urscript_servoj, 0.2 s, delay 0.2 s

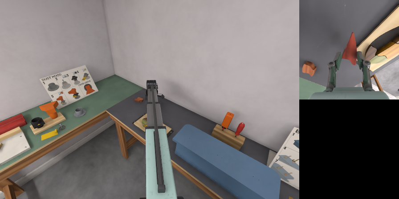R joints 48 90 171 142 0 -90 -88, 569 -574 82, 1 0 -100, -65 76 0, 44. Torso joints 637. Base. Camera 11 103 822, 52 -61 -60, -76 -65 0
servoj([0.8367, 1.5739, 0.171, 0.142, 0.0041, -1.5695, -1.5441])
rq_move(137)
set_torso([0.637])
set_base([0.000, 0.000, 0.0000])

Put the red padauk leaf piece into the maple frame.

servoj([0.8790, 1.5736, 0.115, 0.087, 0.0001, -1.5742, -1.0985])
rq_move(171)
